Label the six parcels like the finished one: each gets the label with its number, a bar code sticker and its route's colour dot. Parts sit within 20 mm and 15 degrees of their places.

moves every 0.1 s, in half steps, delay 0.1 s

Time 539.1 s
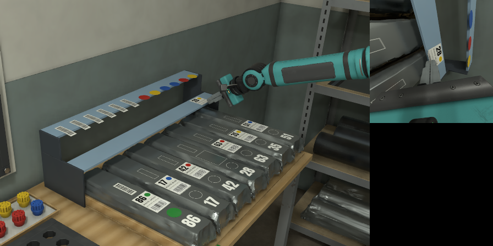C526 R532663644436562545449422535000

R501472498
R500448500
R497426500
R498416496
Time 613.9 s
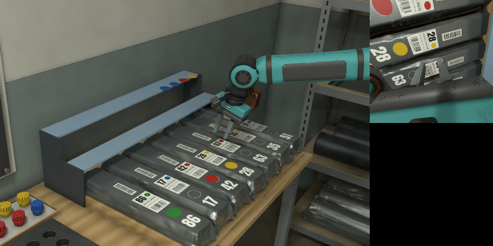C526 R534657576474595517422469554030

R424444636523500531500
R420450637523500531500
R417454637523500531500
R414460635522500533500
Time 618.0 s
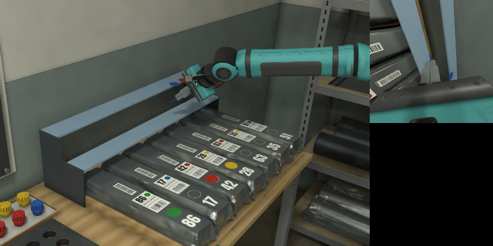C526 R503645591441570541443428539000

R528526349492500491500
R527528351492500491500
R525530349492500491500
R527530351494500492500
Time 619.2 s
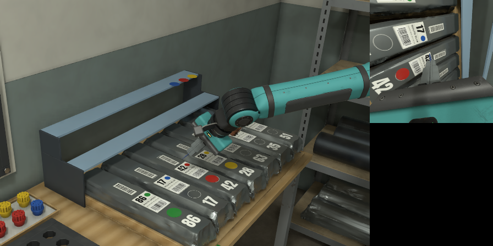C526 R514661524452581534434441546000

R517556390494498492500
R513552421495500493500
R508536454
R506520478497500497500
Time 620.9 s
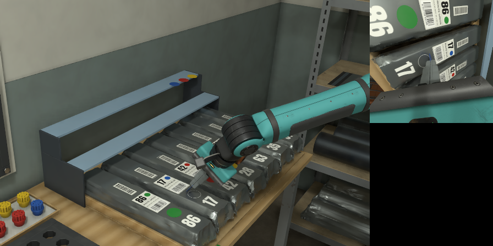C526 R516671508455584531431446548000

hold
hold
R504500501495500493500
R504506501486500480500
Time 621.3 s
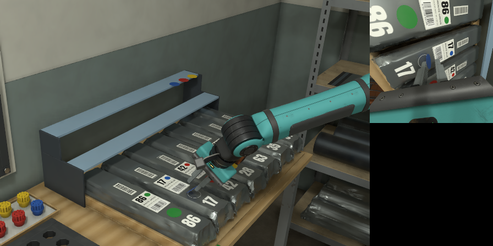C526 R516671508455584531431446548020

R506512500478500467500
R508516497472500459500
R511520494469500457500
R514520493467500455500
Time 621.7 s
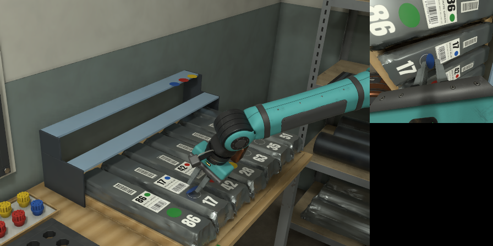C526 R516674508472594520423466554020

R512518492467500455500
R511516494467500455500
R511510494472498462500
hold
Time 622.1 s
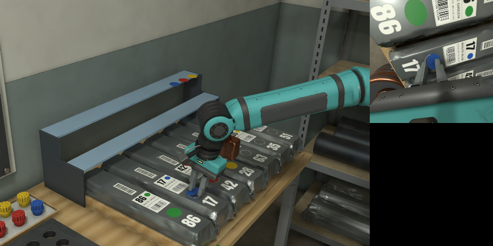C526 R518677507494600504418493557020

R507500498491498486510
hold
R502498501
R502496501
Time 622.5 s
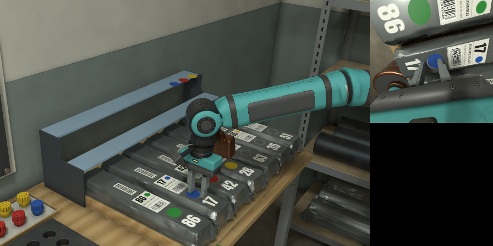C526 R518677507500600500418500557030

R502500501
R506506500498500499500
R506508500
hold
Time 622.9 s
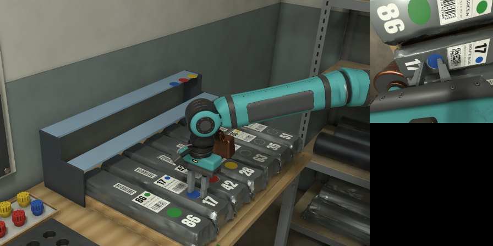C526 R519678506501600499418501557031

R504504501498500499500
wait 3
R504480520505502504500
R504458544509502511500
R506436582513500519500
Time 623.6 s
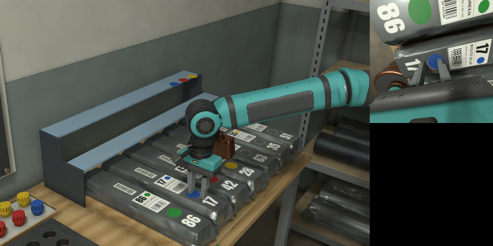C526 R519677507500600500418500557030

R506426612516500522500
R505430634516500524500
R504436647517500523500
R503442654517500523500
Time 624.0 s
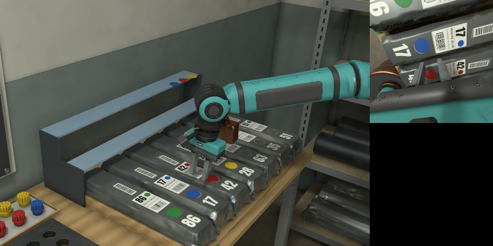C526 R519667523489599507418487556030

R504446657517500523500
R502450659517500523500
R499452659517500523500
R498456660517502523500
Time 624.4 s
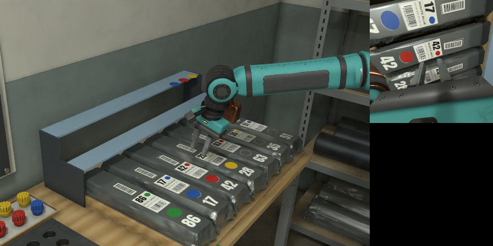C526 R519660547478596515421473555030

R498458660516502524500
R497460662517500526500
R494462662519500524500
R491464662519500524500
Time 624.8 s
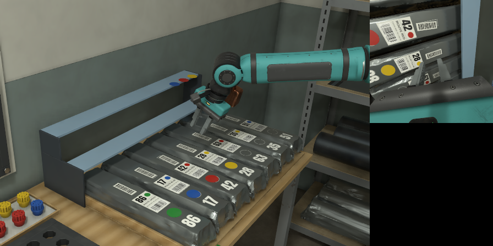C526 R518654571466591523425459552030

R488468662517502523500
R486470663517502523500
R484472661517502523500
R478474662519500524500
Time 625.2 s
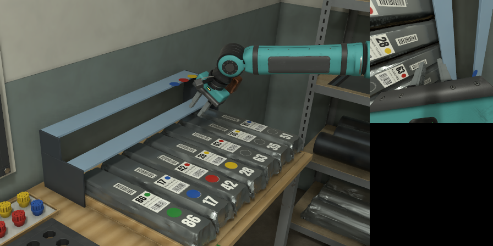C526 R516649598455584531431445548030

R474478661517500526500
R468480661517500526500
R463486658517502526500
R451492654519502524500
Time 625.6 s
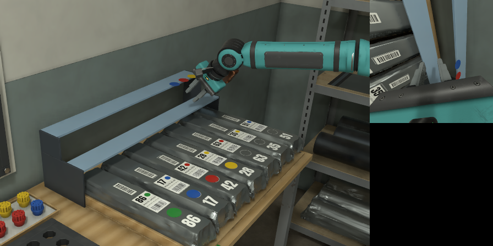C526 R512646619446576537438435543030

R442500646517502523500
R439504619516500522500
R444510589513500519500
R460508552
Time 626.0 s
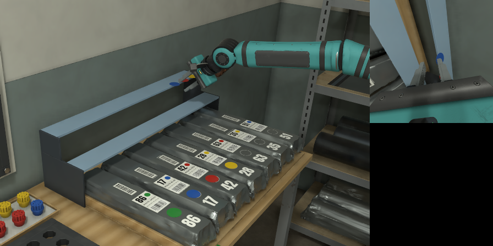C526 R504646640438566543446425538030

hold
hold
hold
hold
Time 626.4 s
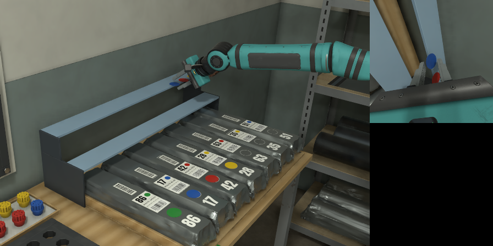C526 R500647645435562545449421535030

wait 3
R501496496
hold
hold
R501496496
hold
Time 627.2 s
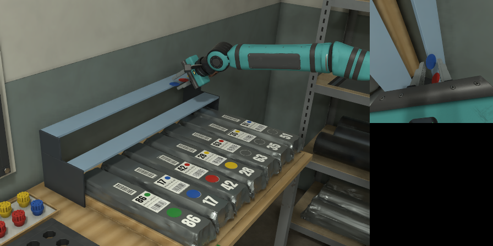C526 R500647645435562545449421536030

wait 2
R500484500
R500470500502500501470
R500470500
R500472500502500501500
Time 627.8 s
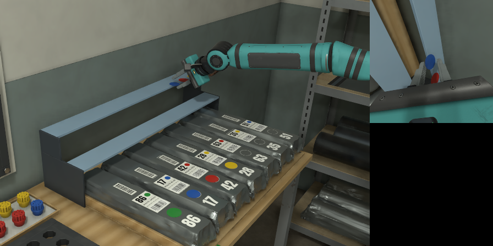C526 R500647644436563544449422536010

hold
R500496500
R505484497
R514474491
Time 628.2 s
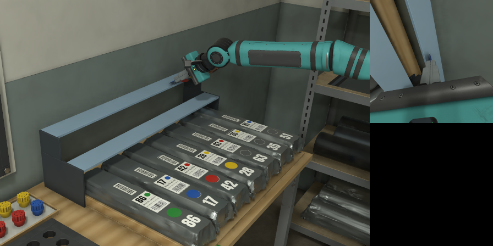C526 R499643645435562545449421535000

R545474476498500496500
R580482461495500493500
R614498448492500491500
R637512444492500488500
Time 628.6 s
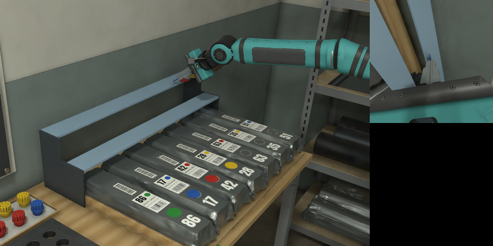C526 R506641642437563544448423536000

R646524445492500488500
R649530444492500488500
R651534446492500488500
R651536449491500486500
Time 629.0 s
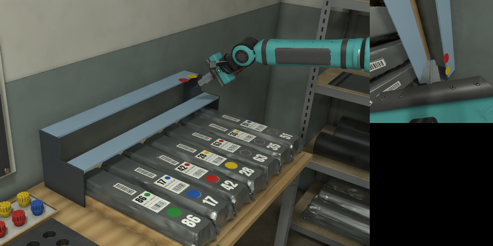C526 R530645632441569541443428539000

R651538449491500486500
R651542451491500486500
R650544450491500486500
R650548453491500486500
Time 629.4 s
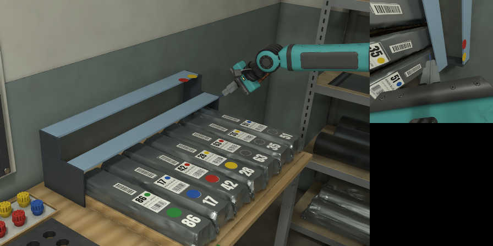C526 R553651625445575538439433543000

R648552452491500486500
R647556453491500486500
R643562455492500488500
R635570458493500486500
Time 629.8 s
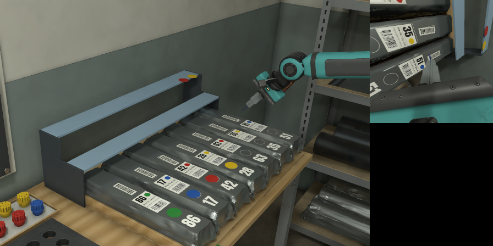C526 R572658619449579535435439545000

R610570466492500488500
R578564475494500489500
R544544486
R522524493
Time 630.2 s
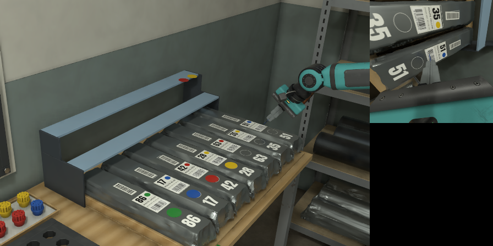C526 R589670614454583532432444547000

hold
hold
hold
hold
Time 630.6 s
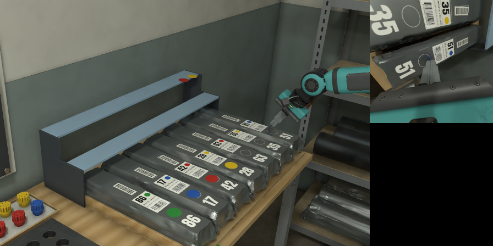C526 R590671614455584531431445548000

hold
hold
R502498501
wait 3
R501498498500500500520
hold
hold
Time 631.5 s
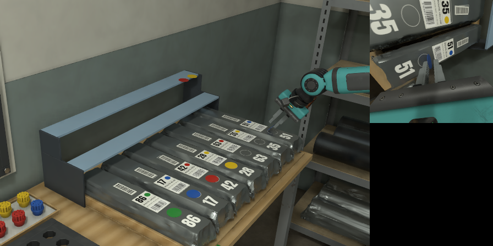C526 R590671614455584531431445548020

hold
R503498500498500499500
R501504498491500486500
R503510497481500473500
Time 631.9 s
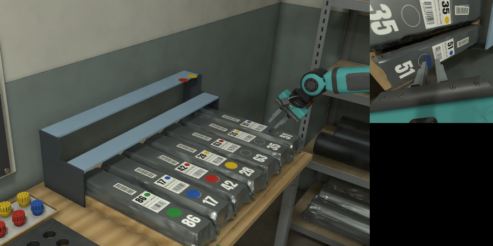C526 R590671614458586529430448549020

R504516495475500462500
R508518494470500458500
R512520492470500455500
R514520491469500454500
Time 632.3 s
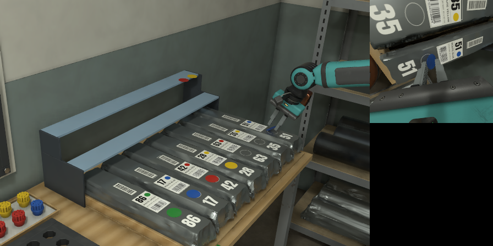C526 R591674613477596516421472555020

R514518491469500454500
R512514492469500457500
R508508494477500469500
R507504495487500481510
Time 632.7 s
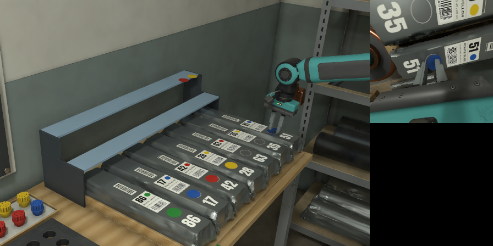C526 R592677612498600502418497557020

R503500497
hold
R501498498498500499500
hold
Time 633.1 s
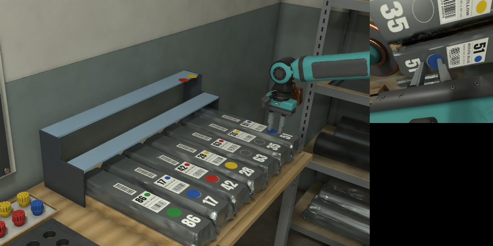C526 R592677612500600500418500557030

R503504497498500499500
R504508495497500497500
R504510495
hold
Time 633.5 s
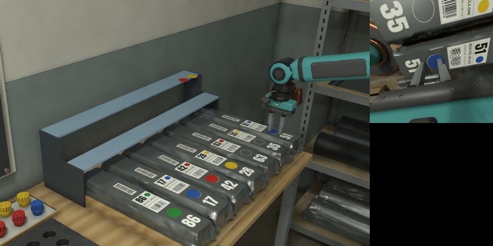C526 R593678612501600499418501557030

hold
R490480505506500508500
R475454510512500516500
R446426525519500524500
R423412536520500528500
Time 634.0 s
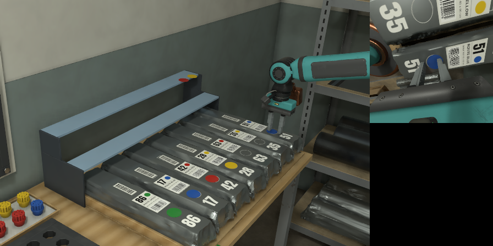C526 R590673613495600504418494557030

R400412548521500531500
R386420555521500531500
R379426559521500531500
R375432561521500531500
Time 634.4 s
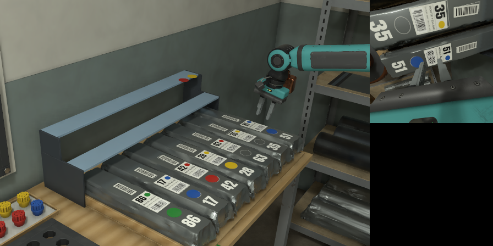C526 R576663620482598513420478556030

R374438562521500531500
R373444564522500533500
R371450565523500531500
R370454567523500531500
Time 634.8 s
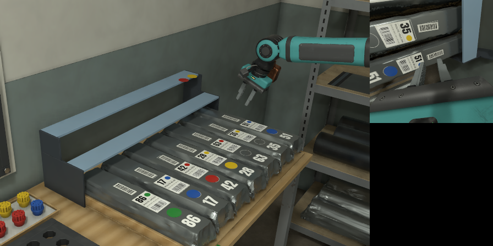C526 R555653631465591524426458552030

R369458568522500533500
R367464570522500533500
R369470571522500533500
R367478573522500533500
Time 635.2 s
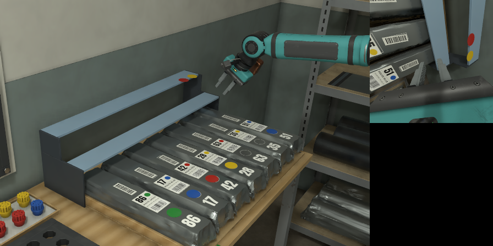C526 R534647642452581534433441546030

R368486576522500533500
R372494577522500533500
R391502567520500528500
R417508552516500524500
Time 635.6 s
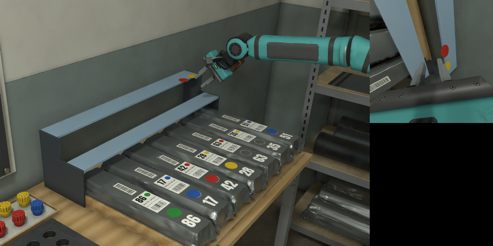C526 R515646653440569541444427539030

R448504532512500516500
hold
hold
hold
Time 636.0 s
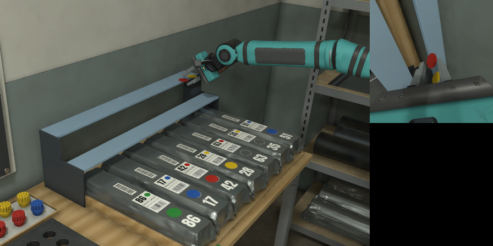C526 R508647657436562545449422535030

hold
R501498498
R501496498
R500484500
R500472500499500502470
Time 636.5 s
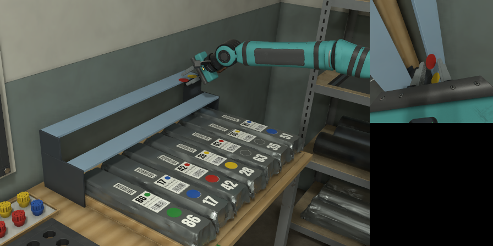C526 R508647657436562545449421535030

R500470500
hold
R498488499502500501500
R501494498
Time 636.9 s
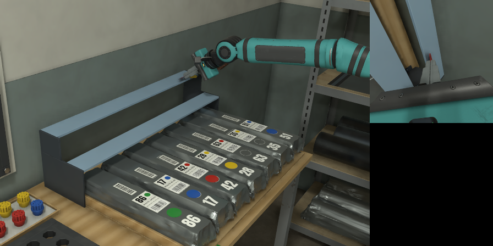C526 R508644657435562544449421536000

R505484494
R513472488
R533474465498500496500
R555482437495500493500
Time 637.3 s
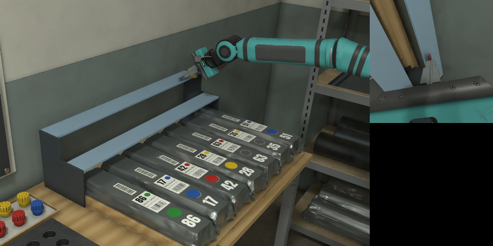C526 R509641656435562545449421535000

R572498409494500492500
R579506388492500491500
R581518377494500489500
R581524374492500488500
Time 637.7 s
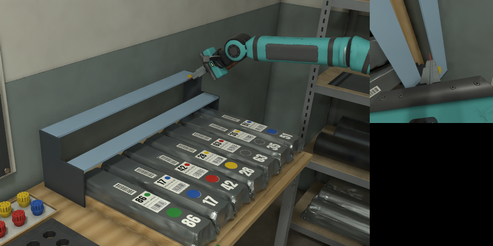C526 R519641644438565543447424537000

R579528373492500488500
R578530371492500488500
R575532372492500488500
R575534372492500488500
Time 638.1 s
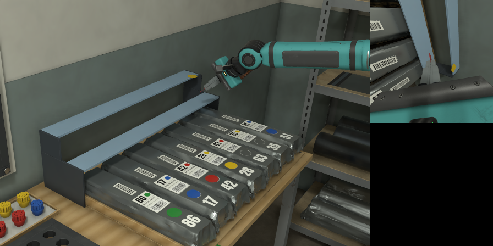C526 R530646625442570541442429540000

R573536370492500488500
R574540373492500488500
R572542372491498489500
R571546373491498489500
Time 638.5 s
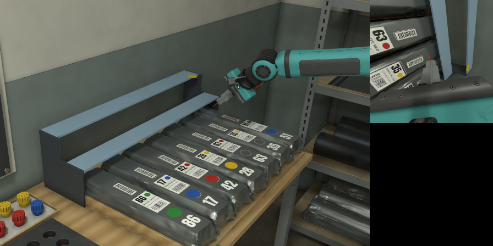C526 R541652606446575538438434543000

R571548373491498489500
R569552375492500488500
R567558378492500488500
R563564385492500488500
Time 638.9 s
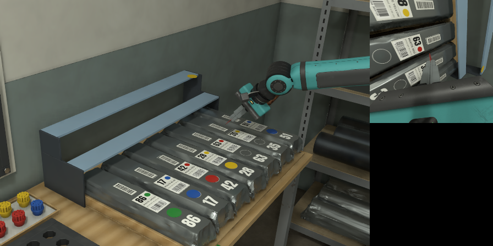C526 R553660585451580535435440546000

R552564407492500491500
R537558434492498491500
R522540463
R511522481
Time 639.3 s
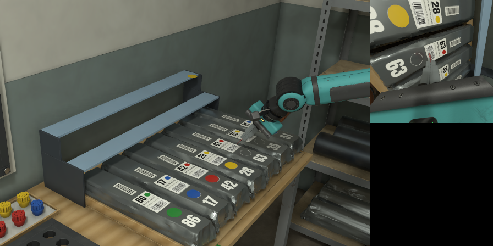C526 R559669573454583532432444547000

hold
hold
hold
hold
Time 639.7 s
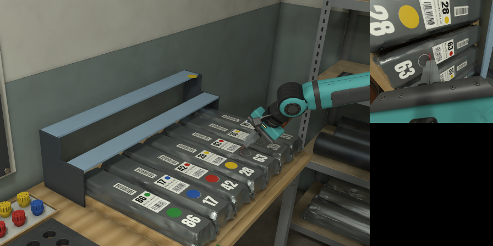C526 R560671572455584531431446548000

R500498500500500500520
hold
hold
hold
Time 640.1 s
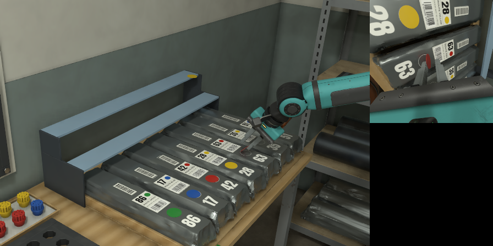C526 R560671572455584531431446548020

R503500500495500493500
R503506500487500481500
R504512498478502467500
R507518495472500459500
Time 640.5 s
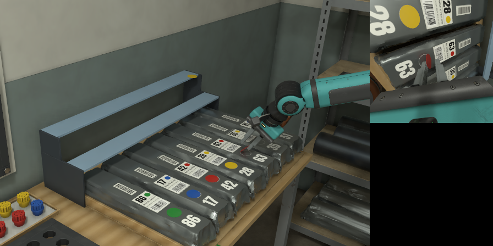C526 R560672572464590525426456551020

R509522492470500455500
R514522491467500455500
R514520491469500454500
R512516492467500455500
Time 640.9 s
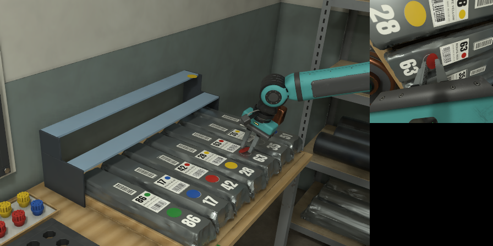C526 R561676571483598512420479556020

R509510492472500462500
hold
R505502497491500486510
hold
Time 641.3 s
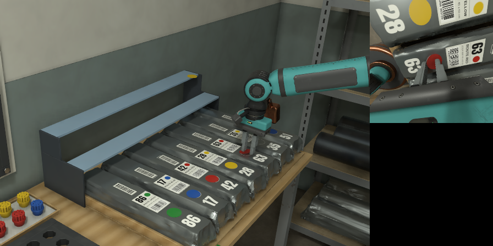C526 R562677570499600500418499557030

hold
hold
R503500500
R504506498498500499500
R504508498498500496500
